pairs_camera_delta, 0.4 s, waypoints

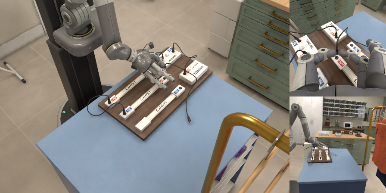R 97 -136 1420, 84 27 47, 10 77 -63, 4, tips 0 -16 159, 30 94 177, 0 11 162, -30 94 177. Base. Camera 1988, -3 -63 -77

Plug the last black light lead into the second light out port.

position x=+0 y=+3 z=+4 rotation rx=+0.1 ry=-0.1 rz=+0.0 grip=-4 thumb thumb_x=+0 thumb_y=+11 thumb_z=-7 index index_x=+0 index_y=-1 index_z=+0 middle middle_x=+0 middle_y=-18 middle_z=-11 ring ring_x=+0 ring_y=+0 ring_z=+0 | base forward=+0 left=+0 turn_left=+0.0
